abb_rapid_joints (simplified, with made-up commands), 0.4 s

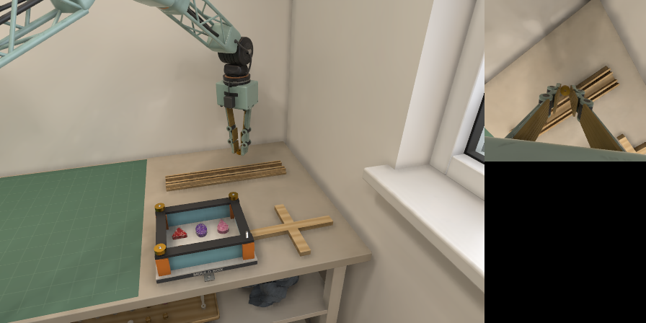R joints -7 64 60 0 56 -3, 1044 133 879, 1 0 -100, 18 -98 0, 25. Torso joints 167. Base. Camera 263 -578 1404, 65 58 -48, 66 -75 -3
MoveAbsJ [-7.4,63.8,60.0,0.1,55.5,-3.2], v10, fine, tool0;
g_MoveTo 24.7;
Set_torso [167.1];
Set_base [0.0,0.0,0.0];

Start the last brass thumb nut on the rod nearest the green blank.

MoveAbsJ [-3.7,56.2,76.2,0.2,47.8,-37.6], v300, fine, tool0;
g_MoveTo 0.2;
Set_base [0.0,0.1,0.0];
